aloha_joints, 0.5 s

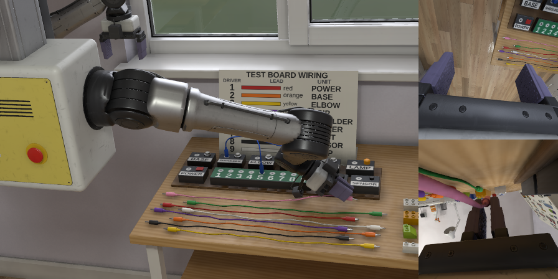R joints 42 67 -79 87 25 -88 -48, 409 -625 50, -3 -81 -58, 100 -4 0, 11. L joints 83 11 -64 91 83 -115 78, 506 -7 399, 0 0 -100, 0 -100 0, 94. Torso joints 492. Base. Camera -1072 -758 974, 85 28 -45, 27 -96 -9
[1.448, 0.186, -1.111, 1.595, 1.449, -2.008, 1.355, 1.00, 0.733, 1.163, -1.387, 1.517, 0.430, -1.544, -0.835, 0.11, 0.492, 0.000, 0.000, 0.000]

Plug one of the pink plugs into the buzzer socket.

[1.448, 0.186, -1.111, 1.596, 1.449, -2.008, 1.355, 1.00, 0.772, 1.311, -1.156, 1.488, 1.093, -1.384, -0.951, 0.00, 0.492, 0.000, 0.000, 0.000]
